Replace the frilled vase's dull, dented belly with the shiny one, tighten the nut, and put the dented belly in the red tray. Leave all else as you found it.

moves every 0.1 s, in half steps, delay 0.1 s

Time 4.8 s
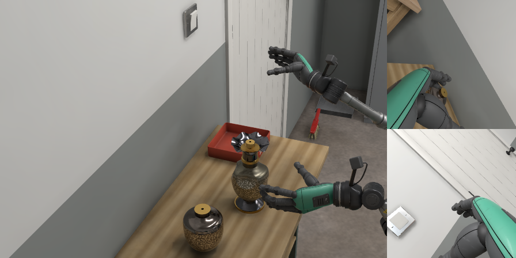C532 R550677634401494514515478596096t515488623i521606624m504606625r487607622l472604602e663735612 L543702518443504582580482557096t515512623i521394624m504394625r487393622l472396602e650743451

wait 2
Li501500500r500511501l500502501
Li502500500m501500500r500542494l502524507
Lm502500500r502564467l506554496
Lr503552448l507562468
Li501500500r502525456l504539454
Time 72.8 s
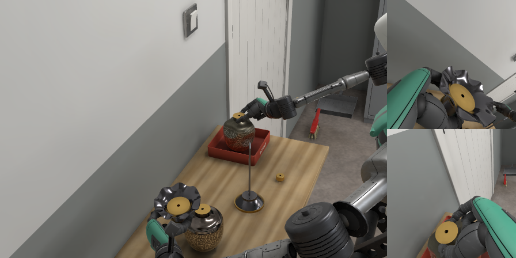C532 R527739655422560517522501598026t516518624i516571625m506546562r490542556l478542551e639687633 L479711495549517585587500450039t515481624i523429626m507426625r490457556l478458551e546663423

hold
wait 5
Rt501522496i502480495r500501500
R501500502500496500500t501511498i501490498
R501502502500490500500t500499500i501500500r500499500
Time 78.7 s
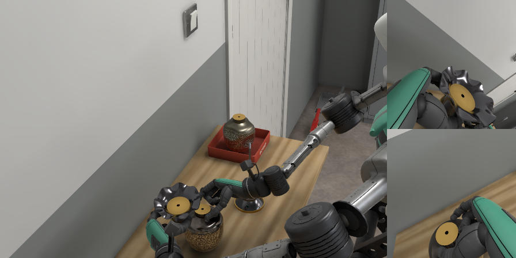C532 R493740534427557462454500589038t515511624i515583626m506544574r490540566l479539559e597701589 L479711495549517585587500450039t515481624i523429626m507426625r490457556l478458551e546663423

Rt500504500i500497500
Rt500510500i500492500
Rt500512500i500488500
Rt500507500i500488500
Rt500498500i500491500
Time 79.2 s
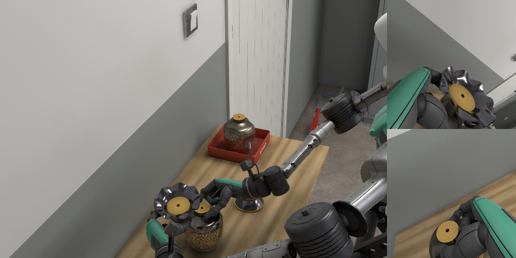C532 R493740534427557462454500589026t515518625i515575626m506544574r490540566l479539560e597701589 L479711495549517585587500450039t515481624i523429626m507426625r490457556l478458551e546663423

Rt500506499i501493499m500500499r500500499l500500499
Rt501517497i502487497m500500497r500500497l501500497
Rt502525495i502484495
Rt502523495i502483495m500500497r500500497
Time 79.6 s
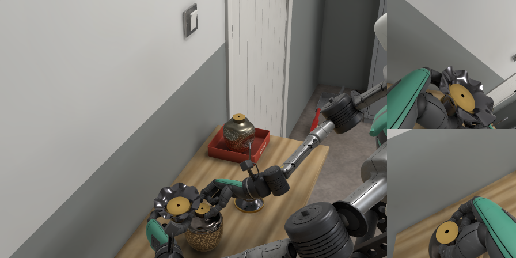C532 R493740534427557462454500589025t515518624i515572626m506544572r490540565l479539558e597701589 L479711495549517585587500450039t515481624i523429626m507426625r490457556l478458551e546663423

Rt502524494i503478494m500500497r500500497l501500497
R500496500m500500497r500500497
R501478502m500500497r500500497e494490509
R502452503i502477494m500500497r500500497l500500498e491484519
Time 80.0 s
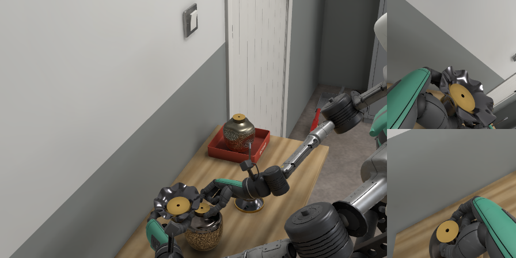C532 R493740534427557463454500589023t515520624i516573626m506544569r491540561l480539555e597701589 L479711495549517585587500450039t515481624i523429626m507426625r490457556l478458551e546663423

R505422506e492480526
R509402509t503522495m500500497r500501497l500501498e491476529
R509390509e488470528
R509390509e486468525
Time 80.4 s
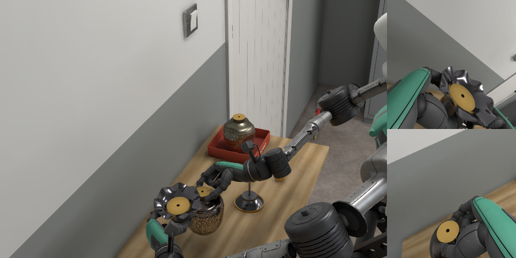C532 R494724535427557463454500589023t514520624i515573626m506544565r491540558l479540553e596697594 L479711495549517585587500450039t515481624i523429626m507426625r490457556l478458551e546663423

R507388510m500501498r499501499l500501499e485468521
R507388510e484466519
R512390513e486466518
R516392518t504522495r500501499l500501499e486466518
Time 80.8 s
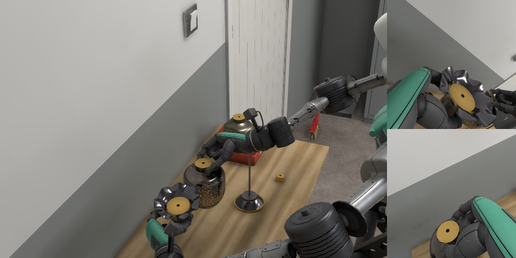C532 R496702537427557463455500589024t514520624i515573626m506545563r490541557l479541551e593691598 L479711495549517585587500450039t515481624i523429626m507426625r490457556l478458551e546663423

R523394525500502500500e491466521
R530400535500504500500e495468524
R541414547500508500500e506474532
R551432559500510500500e517482540
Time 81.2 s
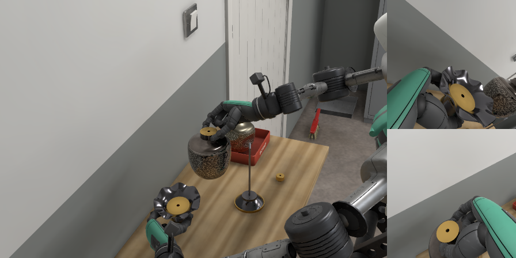C532 R501681543426557464456500590024t516520624i515573626m506545563r490542556l478542551e591684603 L479711495549517585587500450039t515481624i523429626m507426625r490457556l478458551e546663423

R562458571501512502500e532494551
R568482579500514500500e546504560
R571500584500514500500e558510559
R571506584500512500500e566510560
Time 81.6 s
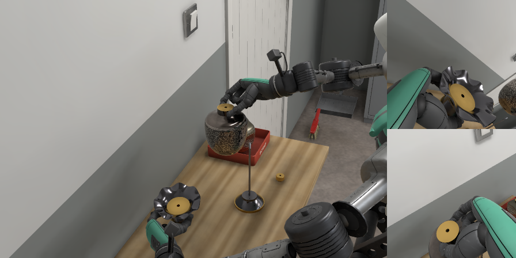C532 R513673558423557471464500593024t516520624i515573626m506545563r490542556l478542551e597682613 L479711495549517585587500450039t515481624i523429626m507426625r490457556l478458551e546664423

R569514581500510500500e575510559
R564518574500508500500e580506555
R550518558
R535514541
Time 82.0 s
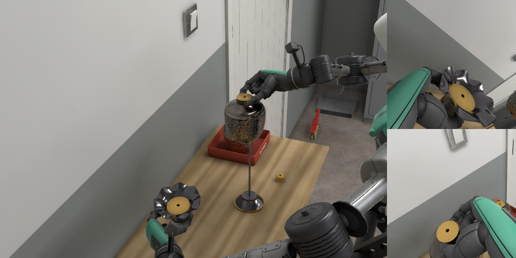C532 R527676574422557475470500595024t516520624i515573626m506545563r490542556l478542551e612684625 L479711495549517585587500450039t515481624i523429626m507426625r490457556l478458551e546664423

R518508521
hold
hold
hold
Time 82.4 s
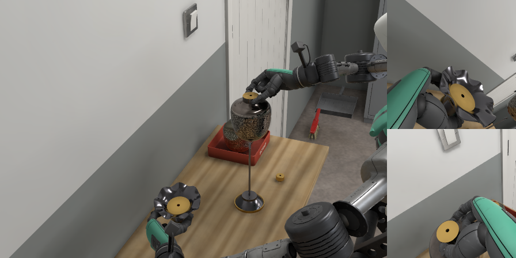C532 R530678577422557475470500595024t516520624i515573626m506545563r490542556l478542551e620684629 L479711495549517585587500450039t515481624i523429626m507426625r490457556l478458551e546663423

hold
hold
R503500500
R503500500
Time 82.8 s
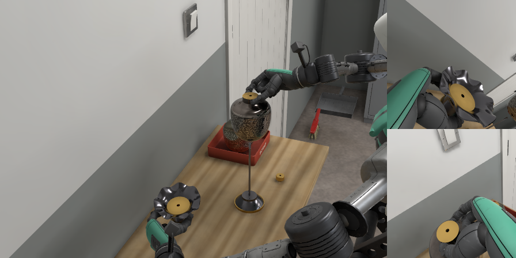C532 R530678577422557475470500595024t516520624i515573626m506545563r490542556l478542551e619684629 L479711496549517585587500450039t515481624i523429626m507426625r490457556l478458551e546663423

hold
hold
R501498502
R501502502
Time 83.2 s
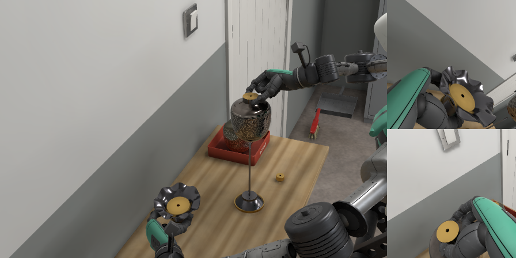C532 R530678577422557475470500595024t516520624i515573626m506545563r490542556l478542551e620684629 L479711495549517585587500450039t515481624i523429626m507426625r490457556l478458551e546663423

R501508502
R501510502
R500510503
R500510503
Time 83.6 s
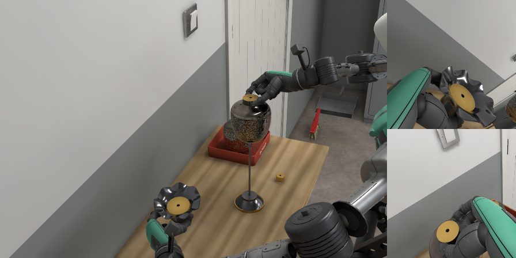C532 R530680578422557476470500595024t516520624i515573626m506545563r490542556l478542551e621685629 L479711495549517585587500450039t515481624i523429626m507426625r490457556l478458551e546663423

R501510502
R501510502
R501510502
R501510502t501522495r500501500
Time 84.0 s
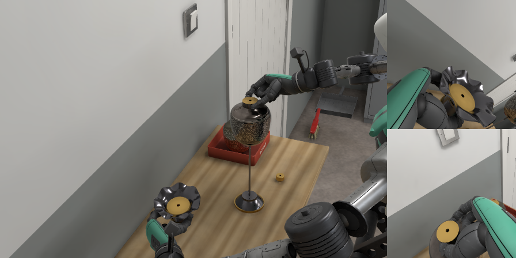C532 R530682578422557475470500595024t516520624i515573626m506545563r490542556l478542551e622686629 L479711495549517585587500450039t515481624i523429626m507426625r490457556l478458551e546663423

R502510499
R502510499
R502510499
hold
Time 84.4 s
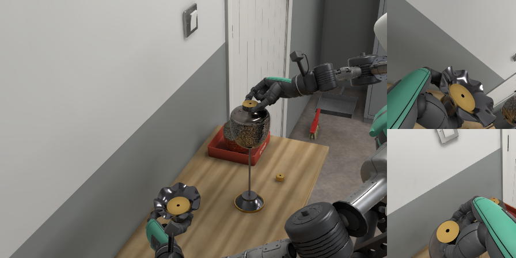C532 R530685578422557475470500595024t515520624i515572626m506545563r490543556l478542551e623686629 L479711495549517585587500450039t515481624i523429626m507426625r490457556l478458551e546663423

R501500502
R501498502
hold
R502504499e500494503 L502498503
R502522496 L511494519500496500500
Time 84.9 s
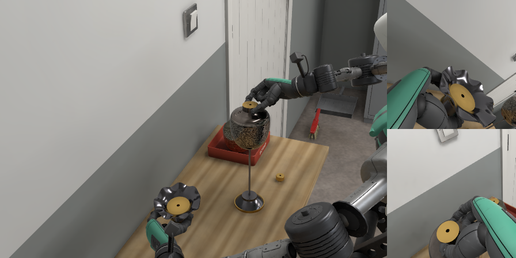C532 R530685578422557475470501595024t515520624i515572626m506545563r490543556l478542551e624687629 L479711495549517585587500450039t515481624i523429626m507426625r490457556l478458551e546663423

R502544496 L522490541498494501500
R502566493 L536486566497492502500
R502574496 L543482583497490502500
R500578497e521520495 L549480591496488501500
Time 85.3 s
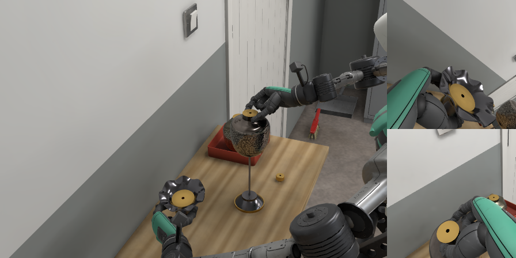C532 R530694577422557475470500595024t514520624i515572626m506545563r490543556l478542551e626689629 L483710503546518587588500453039t515481624i523429626m507426625r490457556l478458551e548662420

R502578499t504523495e519516496 L550480592496488501500
R501580502e520516493 L552482591494486502500
R501580502e520518490 L553484593495486504500
R501580502e516518488 L555486591495486504500
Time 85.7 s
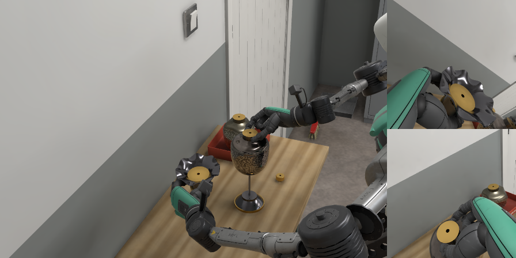C532 R530710577422557475470500595024t514520624i515572626m506545563r490543556l478542551e630693628 L492707522538521590592499461039t515481624i523429626m507426625r490457556l478458551e550661417

R503574500e512518489 L553488585496486501500
R503552500e507514490 L543492565496490501500
R503530500e504508495 L529496543497494500500
R501518502e501504494 L524496532498496501500
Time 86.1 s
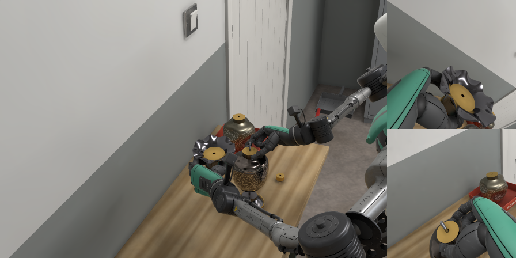C532 R530725577422557475470500595024t515519624i515572626m506545563r490543556l478542551e633697626 L502705539530525592595500470039t515481624i523429626m507426625r490457556l478458551e551666418

R500516500e500504497 L522496531498494501500
R500516500e499504496 L522494531498494501500
R503518500e499504496 L528496539498492501500
R501518502 L543494558497488502500e561636552
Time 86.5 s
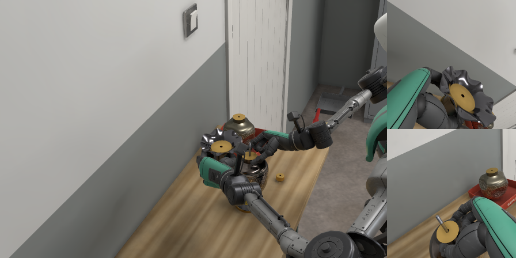C532 R530729577422557475470500595024t515519624i515572626m506545563r490543556l478542551e634698625 L507705546526526593596499473039t515481624i523429626m507426625r490457556l478458551e555680420

R501516502500502500500 L553498573497482502500
L557498577495478504500
L561500580494480502500
L561504580496484501500
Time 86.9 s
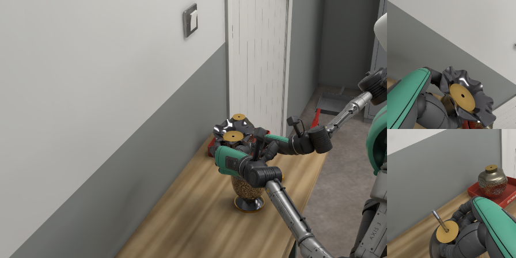C532 R530732577421557476471500596024t515519624i515572626m506545563r490543556l478542551e634699624 L517704560517529594598500483039t515481624i523429626m507426625r490457556l478458551e568707434

L554510574498488501500e556554590
L541514557
L528512534500498500500
L513506515
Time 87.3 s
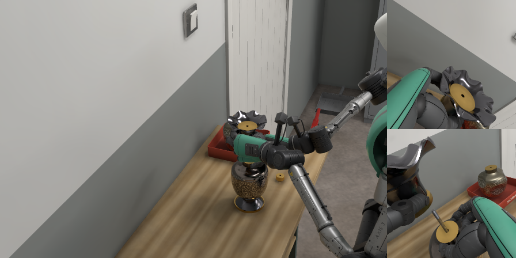C532 R530732577422557476471500596024t516519624i515572626m506545563r490543556l478542551e634698624 L527706575508532595600501491039t515481624i523429626m507426625r490457556l478458551e580720452

hold
hold
L500500500
L500502500
L500508500
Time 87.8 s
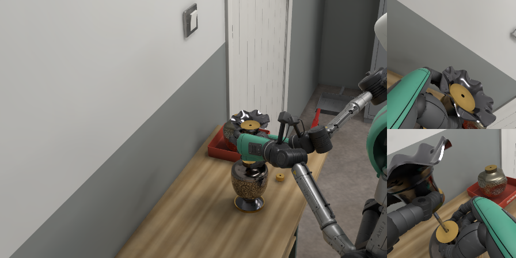C532 R530732577422557476471500596024t516519624i515572626m506545563r490543556l478542551e634698624 L529707577508532595600500491039t515481624i523429626m507426625r490457556l478458551e581721454

L498512501
L498512501501500502500
L500510500
L500510500
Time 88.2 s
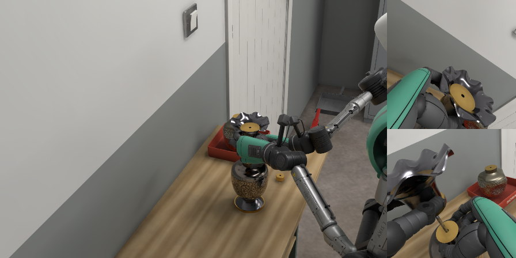C532 R530732577422557476471500596024t516519625i515572626m506545563r490543556l478542551e634698624 L529709577508531595600501491039t515481624i523429626m507426625r490457556l478458551e582721454

L500512500
L500512500
L500510500
L500510500
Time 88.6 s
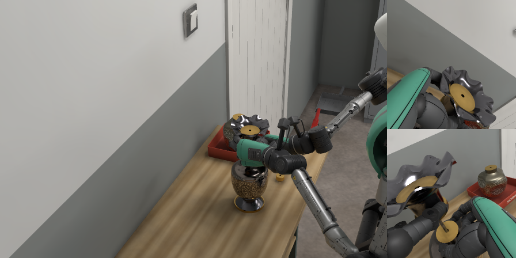C532 R530732577422557476471500596024t516519625i515572626m506545563r490543556l478542551e634698624 L529712577508531595600501491039t515481624i523429626m507426625r490457556l478458551e583721454

L500510500
hold
L501502502
hold
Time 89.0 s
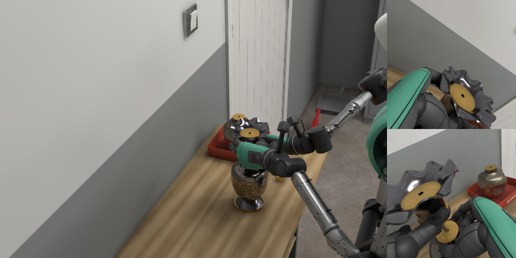C532 R530732577422557476471500596024t516519625i515572626m506545563r490543556l478542551e634698624 L529714577508531595600501491039t515481624i523429626m507426625r490457556l478458551e584721454

hold
R500498500
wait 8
R502500499500504500500t501512498i501489498
R502502499500510500500t501500500i500499500
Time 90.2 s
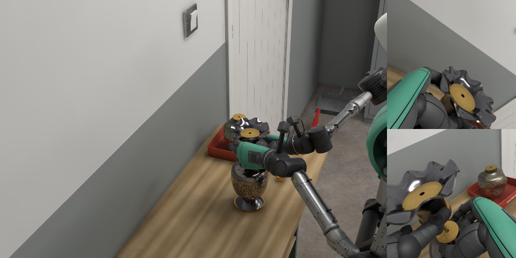C532 R530732577422557476471500596024t516519624i515572626m506545563r490543556l478542551e634698624 L529714577508531595600501491039t515481624i523429626m507426625r490457556l478458551e584721454

R502502499500512500500t500499500i500501500
R502502499500512500500t500499500i500502500
R503500500500514500500t499499500i500502500
R508500501500514500500t499498500i500503500
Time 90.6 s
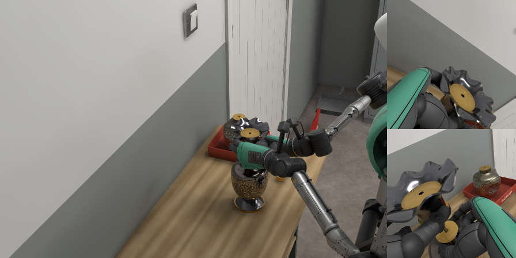C532 R530732577420557483479500598028t516517625i515574626m506545563r490543556l478542551e632701622 L529714577508531595600501491039t515481624i523429626m507426625r490457556l478458551e584721454

R524498505t499492500i500508500m500499504r500500503l500499503
R544496513t499486499i500513499m500499507r500499504 L500500500
R568494525503494498500m500498507r500498507l501498506e554470540 L500512500
R580496531509486496500t500495500i500507500m500500506l500499503e571452552 L500528500
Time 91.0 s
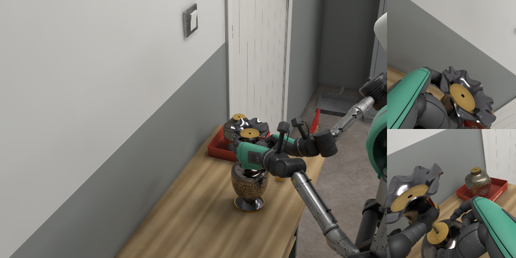C532 R536732579419557487484500599042t515506624i515584625m506544568r490542559l478541553e635702621 L529714577508531595600501491039t515481624i523429626m507426625r490457556l478458551e584721454

R564500533518470494500t500501500m500500504r499500503 L502540499
R537506530524458492500m500501503r500500502l500500502 L502540499
R517508527526450491500r500500502 L499538498
R509508523527450490500m500500501 L497532500
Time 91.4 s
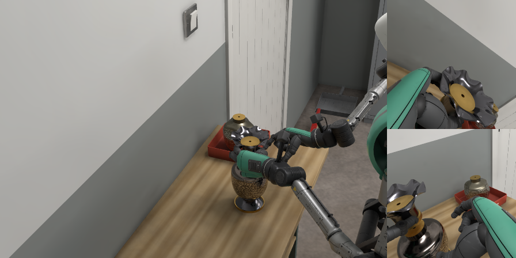C532 R548732585426564477462488592046t515505624i515589626m506544573r490541564l478540557e648690632 L529722577508531595600501491039t515481624i523429626m507426625r490457556l478458551e587722453

R507508522527450490500r500500502l500500502 L500526500
R505508524527450490500 L502518499
R506508525527450490500 L502508499
R507510522527450490500 Lt502471492i499513496m499515495
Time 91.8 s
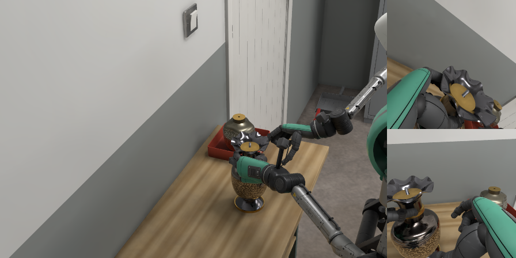C532 R550735590442574467431477569046t515505624i515589626m506543574r490541566l478540559e656678637 L529726577508531595600502491039t516481624i524429626m507426625r490457556l478458551e588722454

R505510521527450490500r500499500
R505510521527450490500
R505510521527450490500
R504508519527450490500 L500506500497498500500
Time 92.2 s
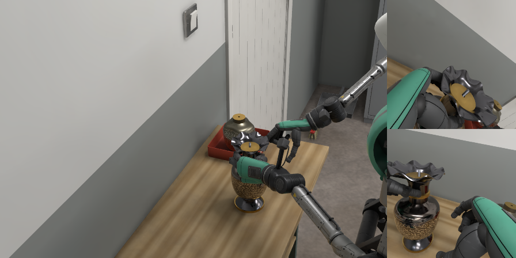C532 R552738594460585465411472536046t515505624i515589626m506543574r490540566l478540559e660669639 L529726577508530595600502491039t516481624i524429625m507426625r490457556l478458551e589722454

R505508516526452491500
R505508516526454491500
R503508515523458491500
R501506512521462492500 Lt500471492
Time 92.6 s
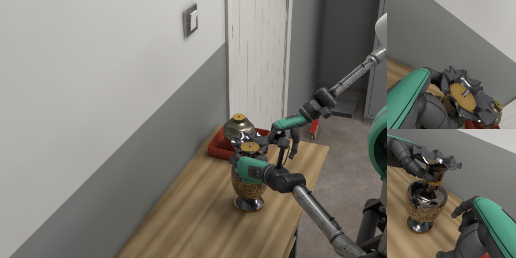C532 R554740598476593471403475499046t515505624i515589626m506543574r490540566l478540559e658663641 L529726577507531595600502492039t516481624i524429625m507426625r490457556l478458551e589722454

R501506509520466493500
R504506509517472493500e445436503
R504506512514478495500e459452498
R503506510512482496500e478478497
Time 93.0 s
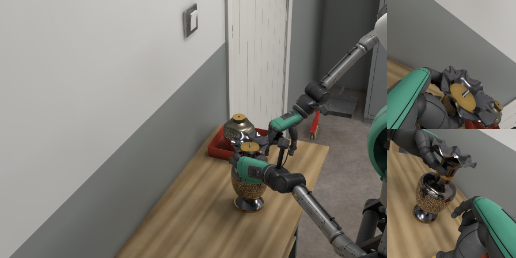C532 R555741600486597479405481476046t515505624i515589626m506543574r490540566l478540559e647650643 L529726577507531595600502492039t516481624i524429625m507426625r490457556l478458551e589722454

R501504509510482497500e497504500
R504504505509482496500e508518501
R504504505509480496500
R503514510517470493500e500528500
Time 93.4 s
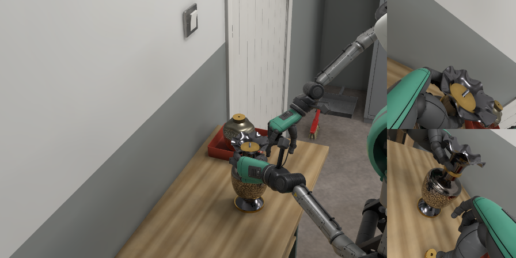C532 R556742602491598485408486463046t515505624i515589626m506543574r490540566l478540559e645649643 L529726577507531595600502492039t516481624i524429625m507426625r490457556l478458551e589723454

R505526514523458491500e489534498
R505552514521460492500e470530497
R504576509516470495500
R504574505510484497500
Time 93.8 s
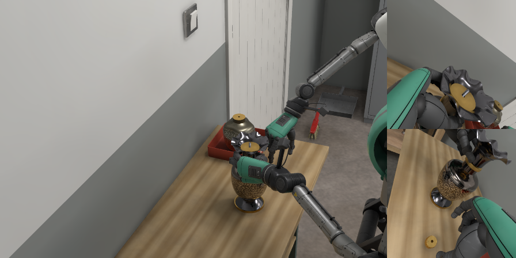C532 R557750605499600497421497439046t515505624i515589626m506543574r490540566l478540559e643655642 L529726577507531595600502492039t516481624i524429625m507426625r490457556l478458551e589722454

R501552502504494499500
R498526501
hold
hold
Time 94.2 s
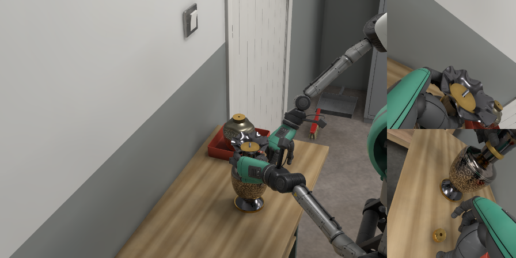C532 R557760606500600500424500436046t515505624i515589626m506543574r490540566l478540559e638660641 L529726577507531595600502492039t516481624i524429625m507426625r490457556l478458551e589722454

hold
Lt499471492
hold
Rt500498500i501503500m500500504
Rt500493500i503508500m499504522
Rt500487500i506513500m498527544
Rt500485499i506512499m499552545
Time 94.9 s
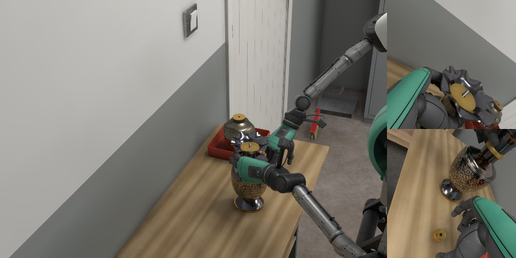C532 R557760606500600500424500436053t515501624i517594626m506544588r490540566l478540559e637660641 L529726577507531595600502492039t516481624i524429625m507426625r490457556l478458551e589722454

Ri506509498m500556528
Rm502537508
Rm502518500
hold
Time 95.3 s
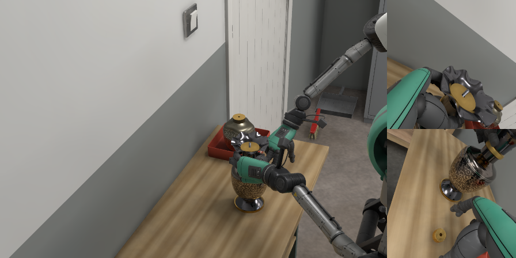C532 R557760606500600500424500436096t515488623i523602626m506601626r490540566l478540559e638660641 L529726577507531595600502492039t516481624i524429625m507426625r490457556l478458551e589722454

R500502500t500502501i500499500m500497500
R500516500t500507501i500494500m500489500
R500532500t500511501i500492499m500488500 L500508500
R497540500t500513501i500494499m500488500
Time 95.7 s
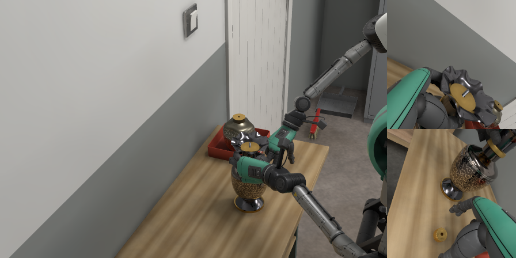C532 R557762606500600500424500436091t515491624i523597627m506598625r490540566l478540559e637661641 L529726577507531595600502492039t516481624i524429625m507426625r490457556l478458551e589722454

R498538501i500492499m500488500 L500510500
R498530501i500489500m500488500
R500520500t500503498i500489500m500488500
R500510500t500507499i500488500m500488500
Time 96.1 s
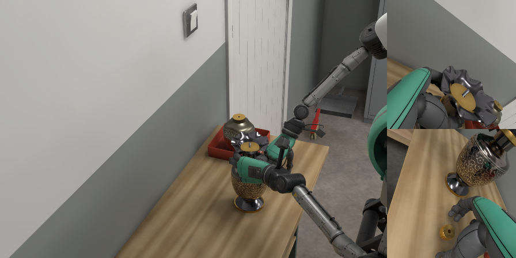C532 R557769606500600500424500435066t515504625i523585625m506583625r490540566l478540559e635666640 L529726577507531595600502492039t516481624i524429625m507426625r490457556l478458551e589722454

Rt500510500i500490500m500495500
Rt500511500i500495500m500495500
Rt500511500i500496500
Rt500503499i500497499m500496499
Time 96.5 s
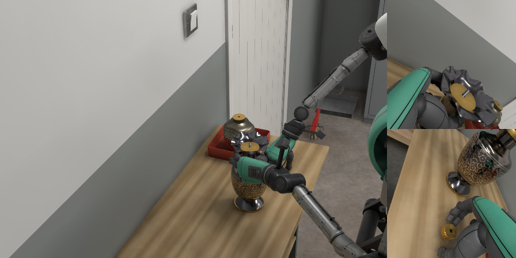C532 R557769606500600500424500435045t515514625i523575626m506574625r490540566l478540559e635667640 L529726577507531595600502492039t516481624i524429625m507426625r490457556l478458551e589722454

Rt501500500i500498500m500499500 Lt498471492
R498500501t500503500
R496500501t501508500i500497500m500497500r500500499
R497500500t500502500i501500500m500501500r500501500
Rt500501500i500501500m500501500
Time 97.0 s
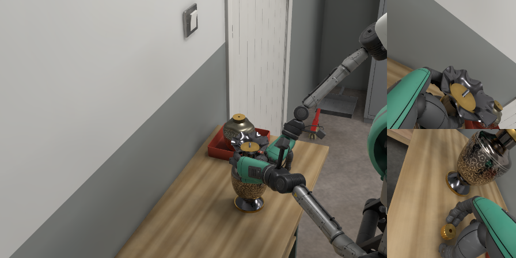C532 R557769606500600500424500436037t515520624i523572625m506572625r490540566l478540559e635667640 L529726577507531595600502492039t516481624i524429625m507426625r490457556l478458551e589722454

Ri500502500
Rl501499500
Rt500505500i500494500m500494500
Rt500511500i500488500m500488500r500499500
Rt500512500i500488500m500488500
